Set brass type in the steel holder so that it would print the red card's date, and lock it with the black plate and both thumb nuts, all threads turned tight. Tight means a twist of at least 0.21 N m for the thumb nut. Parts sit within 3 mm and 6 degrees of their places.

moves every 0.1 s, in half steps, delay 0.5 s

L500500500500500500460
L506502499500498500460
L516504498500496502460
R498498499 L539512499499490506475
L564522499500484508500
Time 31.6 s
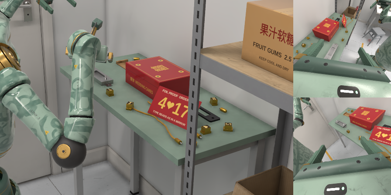C524 R461628618500545589599510495110e452666535 L419620747568544442432509427110e336648756

L582532497500478510500
L595540492501472512500e547504505
L597544485499468515500e556512503
L589548477500466516500e555516499
L580554466502464516500
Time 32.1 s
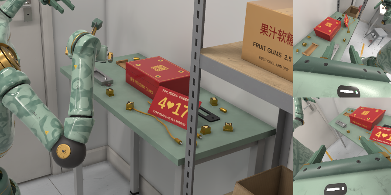C524 R460628618500545589599510495110e452666535 L425622746570546445436507424047e337647756

L570556459502464516500
L565558452500464516500
L564560448500462516500
L560564442502464516500
L557566439502464516500
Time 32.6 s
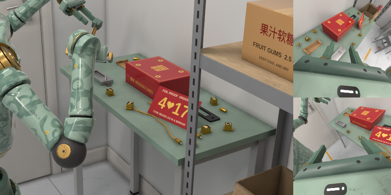C524 R461628618500545589599510495110e452666535 L448633742575556464457500410047e349648758

L553564438500464516500
L547558439500464516500e580488481
L535556440502464518500e573466487
L525552441502464518500e570440493
L507550437500464516500e568420494
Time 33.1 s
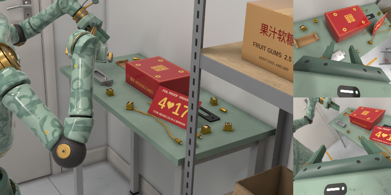C524 R460628618500545589599510495110e452666535 L464647730574566486485496401047e365652755

L489550429500464516500e567414488
L473552428499468515500e564428476
L463554433501470512500e559448470
L468552452500478510500e544472471
L482540476500486508500e526490481
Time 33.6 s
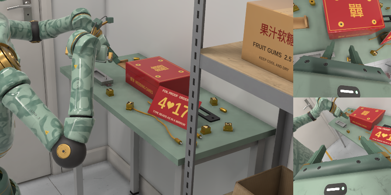C524 R460628618500545589599510495110e452666535 L476664712563577511521496402047e386647750

L492526492e512500491
L495510497499498502500
hold
hold
L500500498
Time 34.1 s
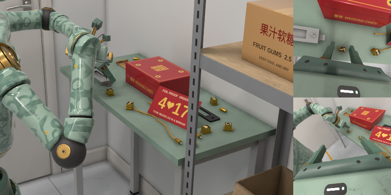C524 R461628618500545589599510495110e452666535 L469678696549583525545500411047e401631744

R500500500 L501508496
L502516491e507502494
L502526491e508500492
L502534493e506502492
L501532496e505506495
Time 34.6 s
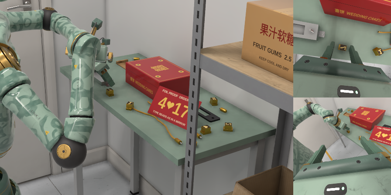C524 R460628618500545589599510495110e452666535 L469681696547584525547500412047e403631743

L500524498e503504497
L498512500
hold
L498500500
L500500500500502500460
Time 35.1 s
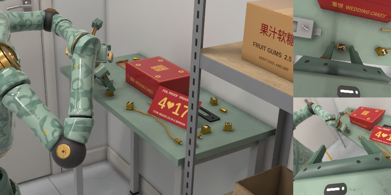C524 R461628618500545589599510495110e452666535 L469687694547585525547500412047e404631741

L500500500500500500460
L498498500500500500465
hold
hold
hold
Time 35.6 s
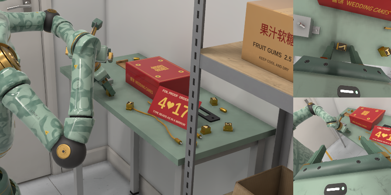C524 R461628618500545589599510495110e452666535 L469690694547585525547500412047e405632741

hold
hold
L500496498
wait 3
L498486500
L498474500500498500500e502472501
L496464509500490500500e504456501
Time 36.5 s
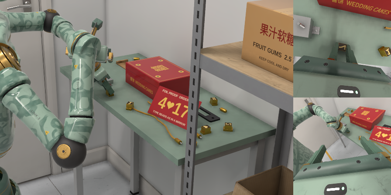C524 R461628618500545589599510495110e452666535 L469690694547585525546500411023e404632741

L492462518500480500500e506448499
L488460528500470500500e505442497
L484462535500464500500e503438495
L483466539502460500500e501438494
L483474541502460500500e497454497
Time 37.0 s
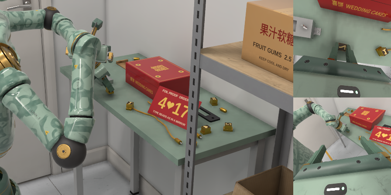C524 R461628618500545589599510495110e452666535 L469686694547585525547500412023e405630741

L481480542500458500500e496470499
L481486542500460500500e495486503
L480490546502460500500
L479492548502460500500
L477492551500460500500
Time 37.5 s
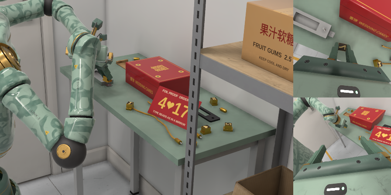C524 R461628618500545589599510495110e452666535 L466677703538584538571500430023e405615741

L477496551500460500500
L477498551502460500500
L477498551502460501500
L477498551500460502500
L479500548500460500500
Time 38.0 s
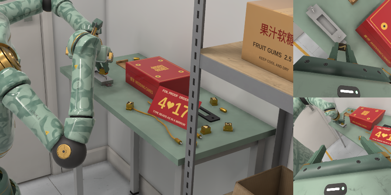C524 R461628618500545589599510495110e452666535 L461675715521584549592500461023e404611742

L480500546500460500500
L479500542502462500500
L479500542502462500500
L482500543502460500500
L482502543500460500500
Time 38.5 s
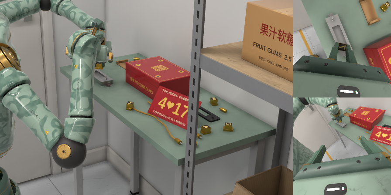C524 R461628618500545589599510495110e452666535 L456675729502585553600500497023e400611744

L481506540500462500500
L486512528500470500500
L492514516502478500500
L497510505
hold
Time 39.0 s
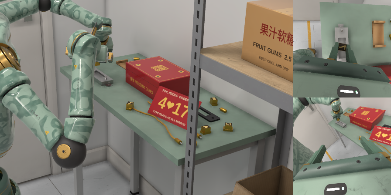C524 R461628618500545589599510495110e452666535 L451675740485584551596500529023e398612746

L500498500500500500500
hold
hold
hold
L500504498501500498500
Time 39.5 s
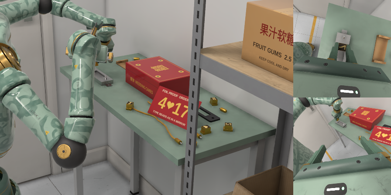C524 R461628618500545589599510495110e452666535 L449678746473584546586500551023e398615747

L502510500503502495500
L502518501505502495500e500502500
L502522501503500495500e500504500
L502522500501500496500e502508500
L500520500
L498516500
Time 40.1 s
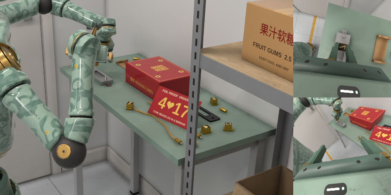C524 R461628618500545589599510495110e452666535 L449678747473585546586500551023e398615747

L498510499
L498506499500500502500
L496502499
L496502501497500505500
L499504502496500507500
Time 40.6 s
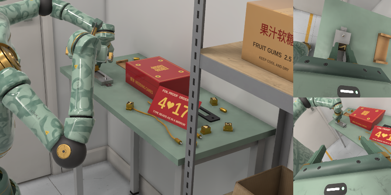C524 R461628618500545589599510495110e452666535 L450684747477585548586495551023e398617747

L500508502
L500508502499500502500
L498504500
hold
hold
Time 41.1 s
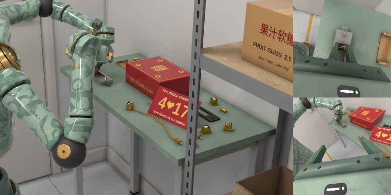C524 R461628618500545589599510495110e452666535 L449686747476584548586496551023e398618747

L498502500500500500517
hold
hold
hold
L500494502
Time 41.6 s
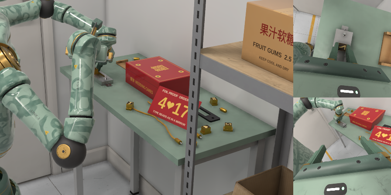C524 R461628618500545589599510495110e452666535 L449688747473585546586500551023e399619746

L500480502
L501468496500504500506
L504466489500510500500
L509466479500518500500
L515470468500530500500
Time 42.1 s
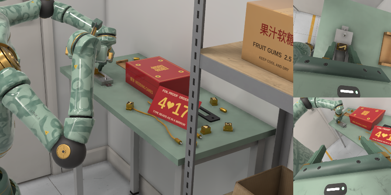C524 R460628618500545589599510495110e452666535 L449688747473585546586500551040e399619746

L519472460500538500500
L521474458500540500500
L523476458500538500500
L522482456500538500500
L522484456500540500500
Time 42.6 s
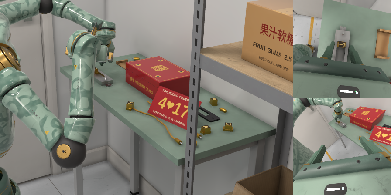C524 R461628618500545589599510495110e452666535 L451680744478584549591500542046e399614746

L522488456500540500500
L522490456502538500500
L522492456502538500500
L524492453500540500500
L525492451500540500500
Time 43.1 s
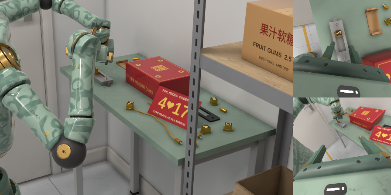C524 R461628618500545589599510495110e452666535 L456674733496584554600500507046e401609744

L525494449500540498500
L527496448500538498500
L526498446500538500500
L528498444500538500500
L529498442500540498500
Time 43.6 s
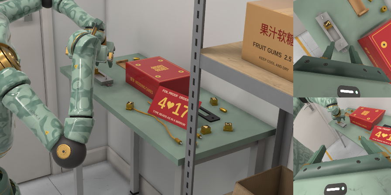C524 R461628618500545589599510495110e452666535 L462672722514583554597500474046e403607741

L530500444500540498500
L528500446500540500500
L528500446500540500500
L526500446500540498500
L525502449500540498500
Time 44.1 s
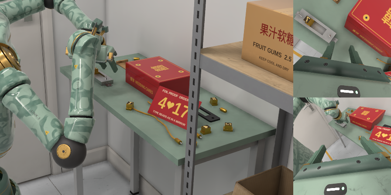C524 R461628618500545589599510495110e452666535 L468671708532583546582501442046e407607737

L525502451500540498500
L525502451500538498500
L524502453498540499500
L522502454498540500500
L522504456500540498500
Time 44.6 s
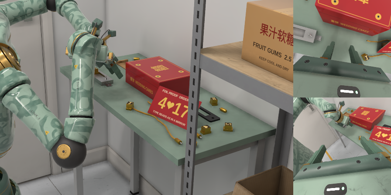C524 R461628618500545589599510495110e452666535 L476672693547583532555501417046e411608734

L522506454500538498500
L524506453500538498500
L524506453500540498500e510510489
L524512453498540499500
L521520458498540499500
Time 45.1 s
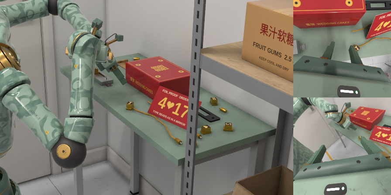C524 R461628618500545589599510495110e452666535 L483672678556582511518500402046e413612733

L515526468500534498500
L508528482500524498500
L501522494500514500500
hold
L498502500
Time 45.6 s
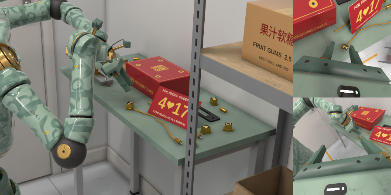C524 R461628618500545589599510495110e452666535 L489675666557582490483500402046e415616730

hold
hold
L495508497
L493518496
L493530496
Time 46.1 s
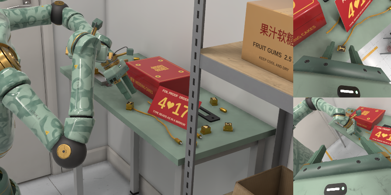C524 R461628618500545589599510495110e452666535 L490680663555581481467500406046e416621729

L493536498
L495534497
L498524499
L498514500
hold
hold
